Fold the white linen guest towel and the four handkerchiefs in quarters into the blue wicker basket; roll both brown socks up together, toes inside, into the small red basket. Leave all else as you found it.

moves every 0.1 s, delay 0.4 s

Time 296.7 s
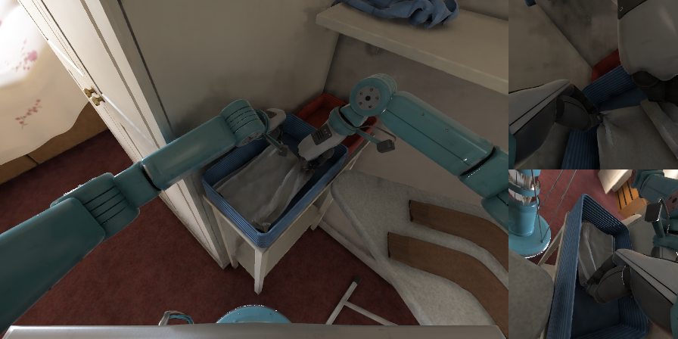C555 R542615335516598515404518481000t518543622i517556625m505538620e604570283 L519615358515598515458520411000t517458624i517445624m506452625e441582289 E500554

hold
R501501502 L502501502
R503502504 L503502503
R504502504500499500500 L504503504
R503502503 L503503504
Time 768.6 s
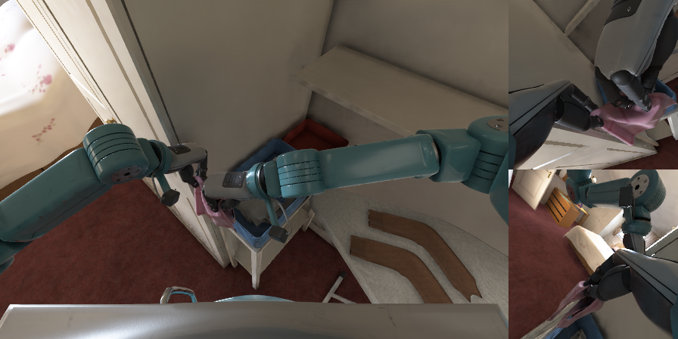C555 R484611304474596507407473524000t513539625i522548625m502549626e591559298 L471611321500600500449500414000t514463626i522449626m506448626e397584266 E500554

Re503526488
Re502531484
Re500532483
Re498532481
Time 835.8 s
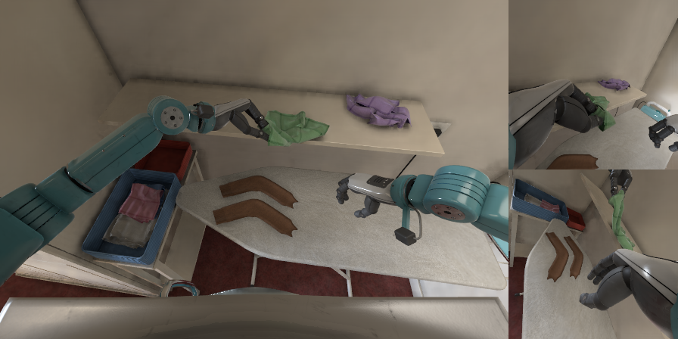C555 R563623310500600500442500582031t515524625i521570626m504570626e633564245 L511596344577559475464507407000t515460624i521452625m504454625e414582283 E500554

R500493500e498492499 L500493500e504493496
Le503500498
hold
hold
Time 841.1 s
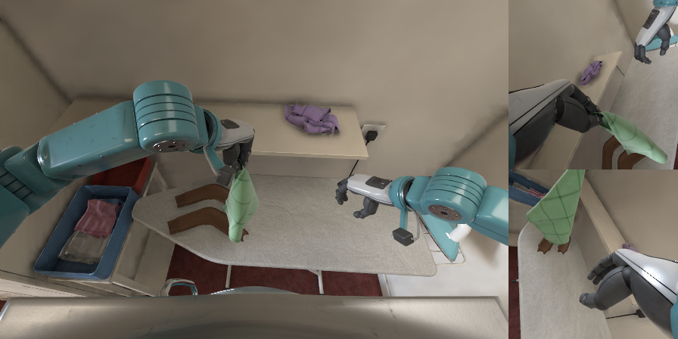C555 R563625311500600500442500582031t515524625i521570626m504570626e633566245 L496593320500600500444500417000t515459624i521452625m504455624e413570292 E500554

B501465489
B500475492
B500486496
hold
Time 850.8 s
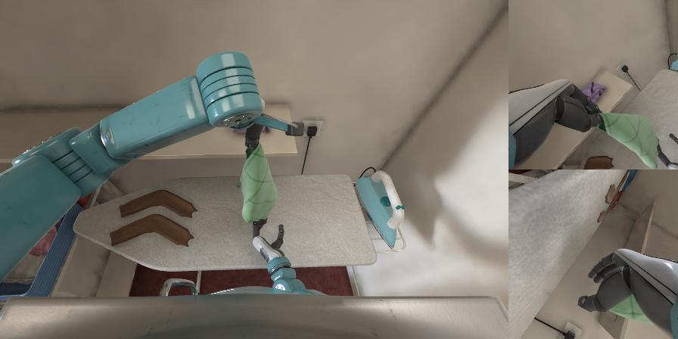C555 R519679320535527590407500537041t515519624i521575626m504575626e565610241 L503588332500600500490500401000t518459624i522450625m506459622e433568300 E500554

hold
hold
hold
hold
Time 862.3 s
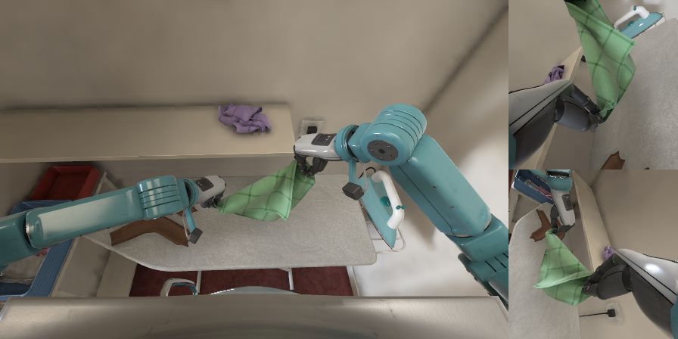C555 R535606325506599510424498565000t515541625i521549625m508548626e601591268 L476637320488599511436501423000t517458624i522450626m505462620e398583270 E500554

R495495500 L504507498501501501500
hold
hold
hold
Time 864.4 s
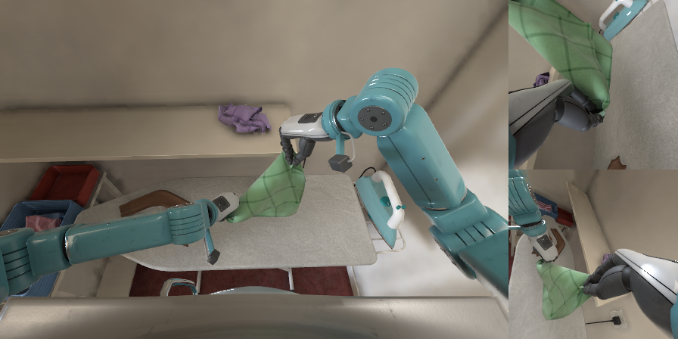C555 R525596325501600500426500567000t515541625i521549625m508548626e593589278 L482649317478595522431500428000t517457623i522447626m505457621e406589269 E500554

L500496497503500504500i500503500m500501500
L501496497503500503500m500501500
L501496497503500503500
L500497497503500503500
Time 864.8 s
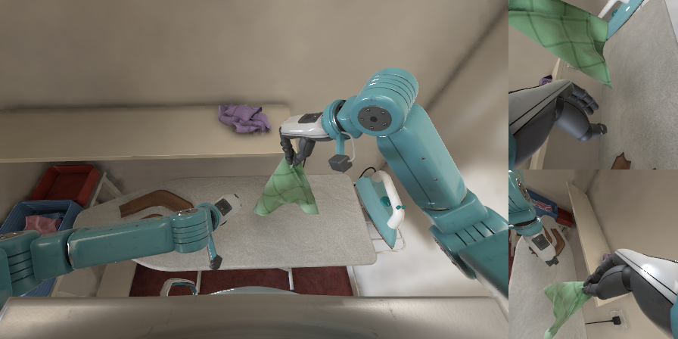C555 R525596325501600500426500567000t515541625i521549625m508548626e593589278 L482647316473593526430500428033t515477624i521428626m504430625e407591269 E500554

L500498497502500503500
L500499498502500502500
hold
hold
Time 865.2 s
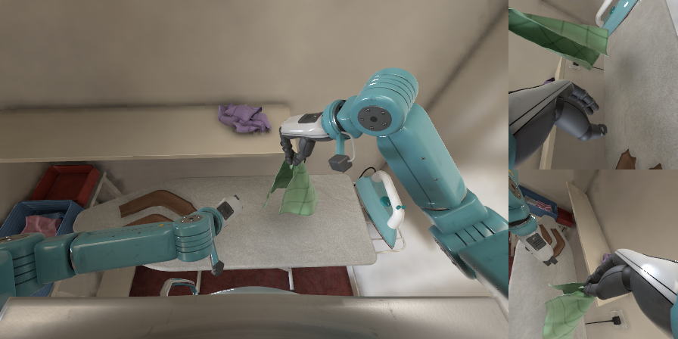C555 R525596325501600500426500567000t515541625i521549625m508548626e592589278 L482645315468589532430500429032t515477624i521430625m504430625e409592268 E500554

hold
hold
hold
hold
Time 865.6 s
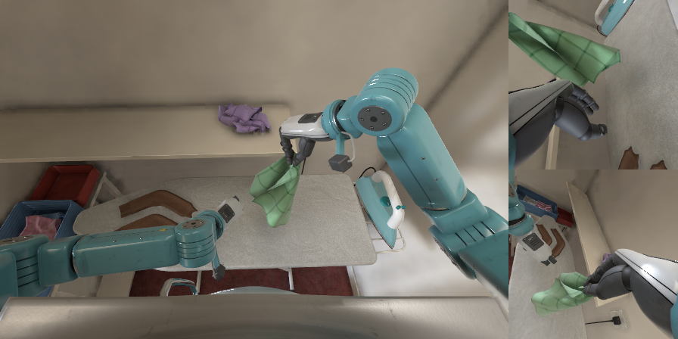C555 R525596325501600500426500567000t515541625i521549625m508548626e592589278 L482645314466588534430500429032t515477625i521430625m504430625e409592268 E500554

hold
hold
hold
hold
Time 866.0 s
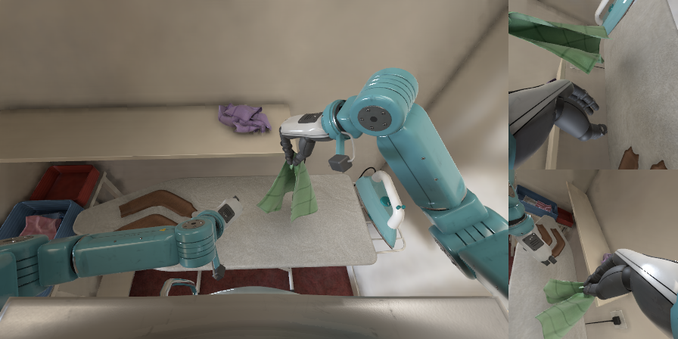C555 R525596325501600500426500567000t515541625i521549625m508548626e592589278 L482645314466588534430500429032t515477625i521430625m504430625e409592268 E500554

hold
hold
hold
hold
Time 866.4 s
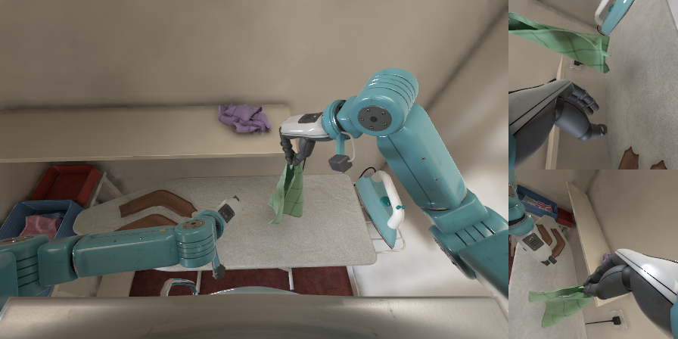C555 R525596325501600500426500567000t515541625i521549625m508548626e592589278 L482645314466588534430500429032t515477625i521430625m504430625e409592268 E500554

hold
hold
hold
hold
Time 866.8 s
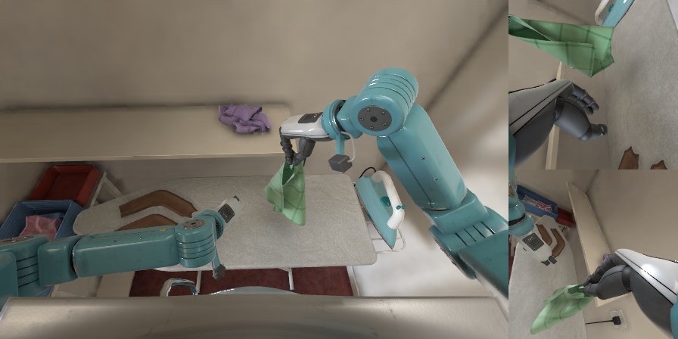C555 R525596325501600500426500567000t515541625i521549625m508548626e592589278 L482645314466588534430500429032t515477625i521430625m504430625e409592268 E500554

hold
hold
hold
hold
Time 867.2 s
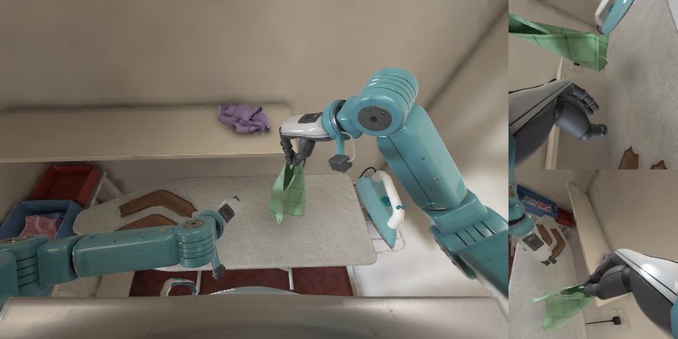C555 R525596325501600500426500567000t515541625i521549625m508548626e592589278 L482645314466588534430500429032t515477625i521430625m504430625e409592268 E500554

hold
hold
hold
hold
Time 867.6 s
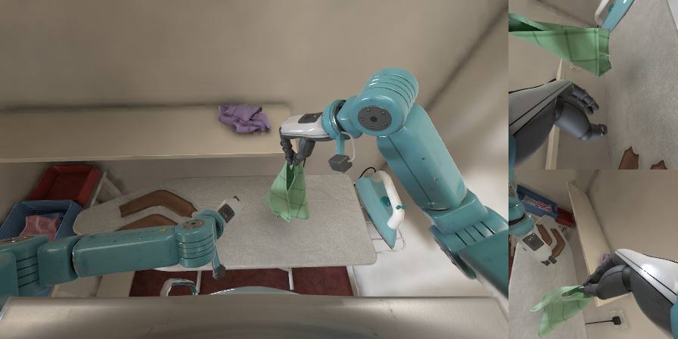C555 R525596325501600500426500567000t515541625i521549625m508548626e592589278 L482645314466588534430500429032t515477625i521430625m504430625e409592268 E500554

hold
hold
hold
hold
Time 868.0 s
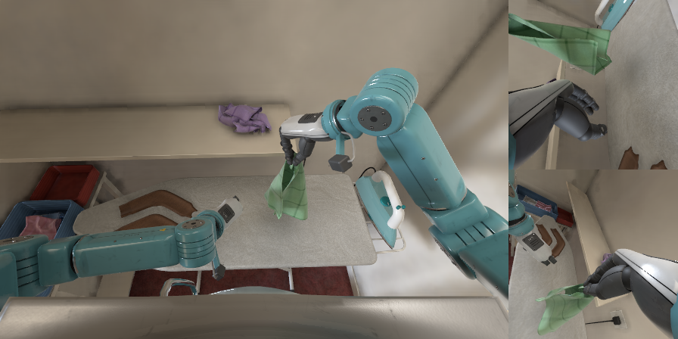C555 R525596325501600500426500567000t515541625i521549625m508548626e592589278 L482645314466588534430500429032t515477625i521430625m504430625e409592268 E500554

hold
hold
hold
hold
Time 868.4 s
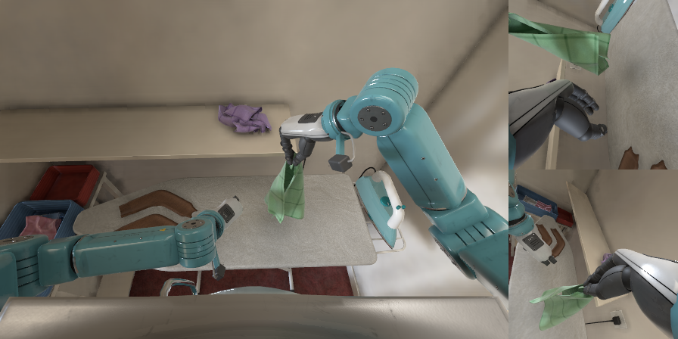C555 R525596325501600500426500567000t515541625i521549625m508548626e592589278 L482645314466588534430500429032t515477625i521430625m504430625e409592268 E500554

hold
hold
hold
hold
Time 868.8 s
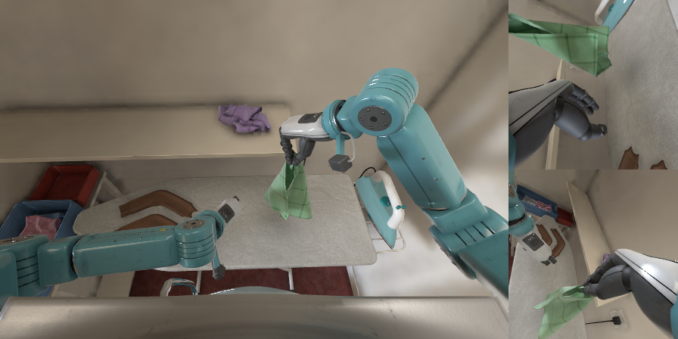C555 R525596325501600500426500567000t515541625i521549625m508548626e592589278 L482645314466588534430500429032t515477625i521430625m504430625e409592268 E500554

hold
hold
hold
hold
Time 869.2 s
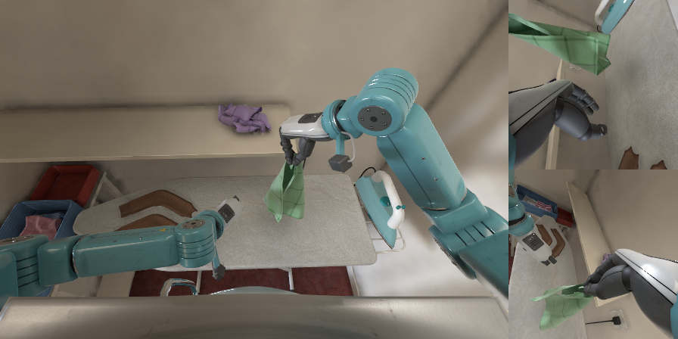C555 R525596325501600500426500567000t515541625i521549625m508548626e592589278 L482645314466588534430500429032t515477625i521430625m504430625e409592268 E500554

hold
hold
hold
hold
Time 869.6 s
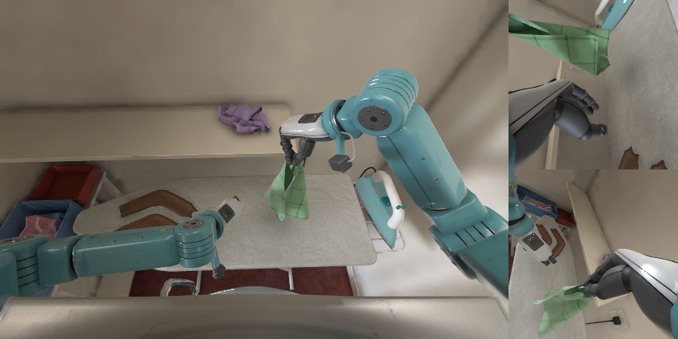C555 R525596325501600500426500567000t515541625i521549625m508548626e592589278 L482645314466588534430500429032t515477625i521430625m504430625e409592268 E500554

hold
hold
hold
hold
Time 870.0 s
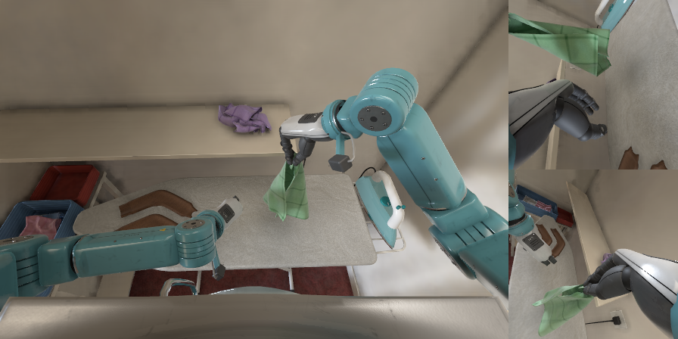C555 R525596325501600500426500567000t515541625i521549625m508548626e592589278 L482645314466588534430500429032t515477625i521430625m504430625e409592268 E500554

hold
hold
hold
hold
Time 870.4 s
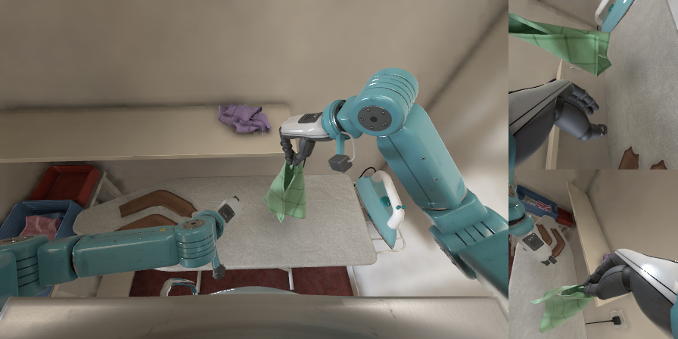C555 R525596325501600500426500567000t515541625i521549625m508548626e592589278 L482645314466588534430500429032t515477625i521430625m504430625e409592268 E500554

hold
hold
hold
hold
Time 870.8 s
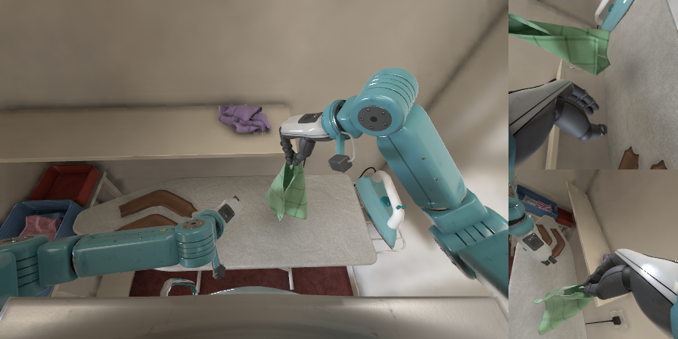C555 R525596325501600500426500567000t515541625i521549625m508548626e592589278 L482645314466588534430500429032t515477625i521430625m504430625e409592268 E500554

hold
hold
hold
hold
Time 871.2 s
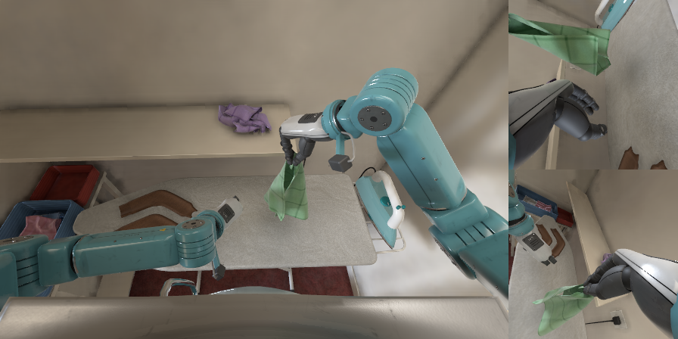C555 R525596325501600500426500567000t515541625i521549625m508548626e592589278 L482645314466588534430500429032t515477625i521430625m504430625e409592268 E500554

hold
hold
hold
hold
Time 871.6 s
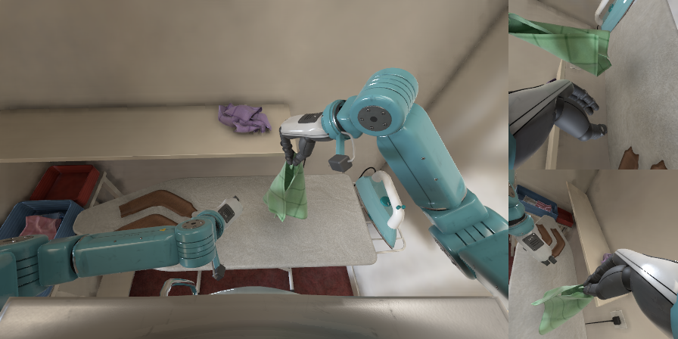C555 R525596325501600500426500567000t515541625i521549625m508548626e592589278 L482645314466588534430500429032t515477625i521430625m504430625e409592268 E500554

hold
hold
hold
hold
hold
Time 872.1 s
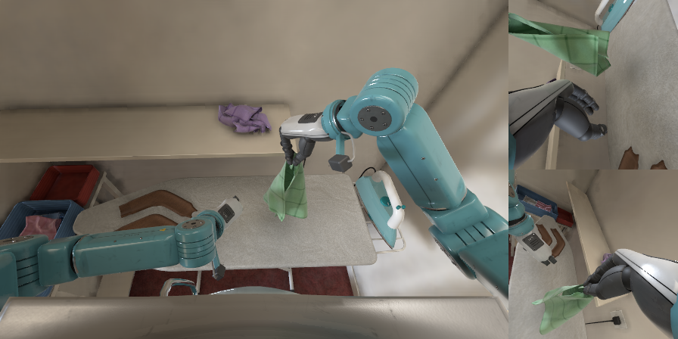C555 R525596325501600500426500567000t515541625i521549625m508548626e592589278 L482645314466588534430500429032t515477625i521430625m504430625e409592268 E500554

hold
hold
L503499498499501500500t500499500i500501500m500501500
L506499495499502499500t500496500i500502500
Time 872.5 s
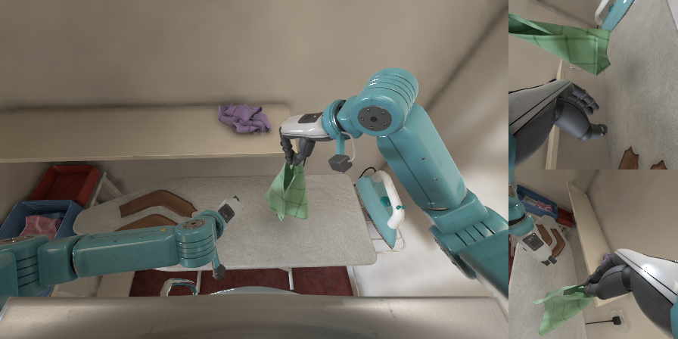C555 R525596325501600500426500567000t515541625i521549625m508548626e592589278 L482645314466588534430500429032t515477625i521430625m504430625e409592268 E500554

L510498493499502498500t500492499i500505499m500502500
L514498490498503498500t500499500i500501500m500501500
L517498488497504498500t500502500i500499500
L519498488497505498500
L520498488497505498500e510501505
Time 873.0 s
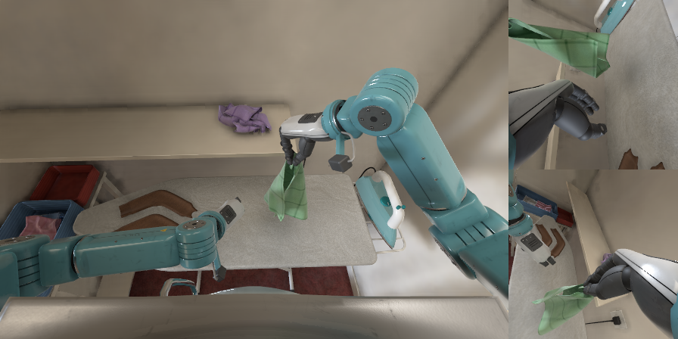C555 R525596325501600500426500567000t515541625i521549625m508548626e593589277 L483644313467588534429500430029t515475624i521431625m504430625e410592268 E500554

L520497489497505497500
L521497491496505497500
L521497492496505497500
L521497493497505498500
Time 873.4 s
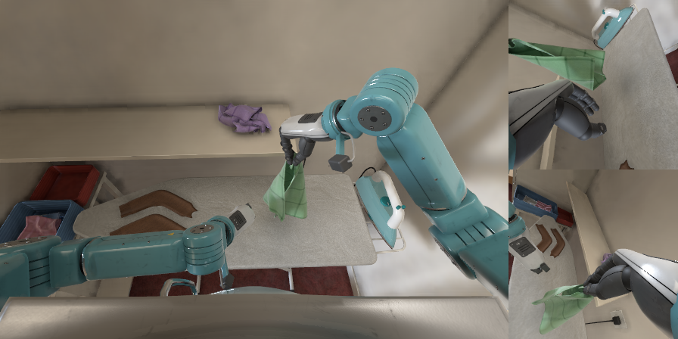C555 R525596325501600500426500567000t515541625i521549625m508548626e592589278 L490644308471590532425500434028t515474624i521432625m504431625e413594268 E500554

L521497494498505498500
L522496494498504498500
L523496494498504499500
L524496495498505499500
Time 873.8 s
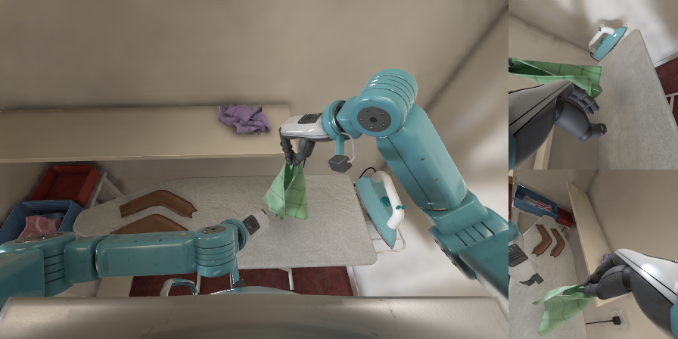C555 R525596325501600500426500567000t515541625i521549625m508548626e593589277 L499643304477593529420500440029t515475624i521431625m504431625e418595270 E500554

L524497496499505499500
L523498498499504499500e518500508
L521499500499503499500
L519499504
